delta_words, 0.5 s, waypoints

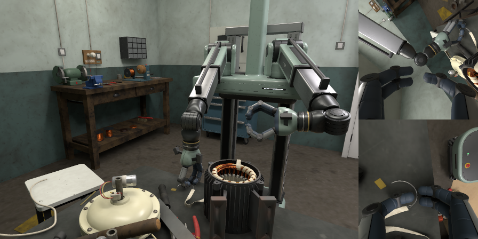R 39 456 749, 0 100 0, 65 0 76, 7, tips 0 -16 129, 12 8 130, -12 8 130. L 212 200 703, -92 9 38, -18 76 -62, 18, tips 0 18 129, 12 -17 130, -12 -17 130. Camera 455, 0 26 96, 100 1 0

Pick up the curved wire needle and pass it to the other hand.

R left 1 down 2 near 1 close 7t500505499i500498499m500498499 L right 0 open 1i500500500m500500500
